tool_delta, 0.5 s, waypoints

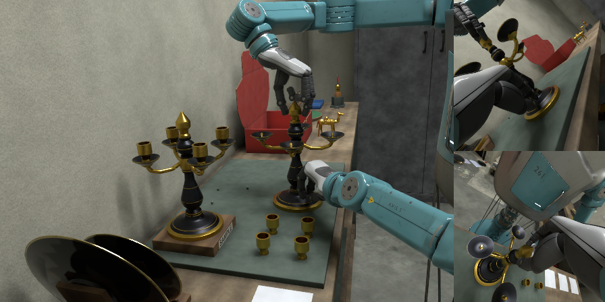R 134 174 825, 0 100 -1, 81 -1 -59, 18, tips 15 24 124, 15 70 126, 6 44 74. L 152 360 783, -22 77 60, 26 64 -72, 0, tips 15 -41 124, 22 -51 125, 4 -49 125. Camera 408, -2 30 95, 100 8 0

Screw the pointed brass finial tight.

R501499500501501500493t500504500i500493499m500499500 L500500499499500500500t501497499i499502499m500501500
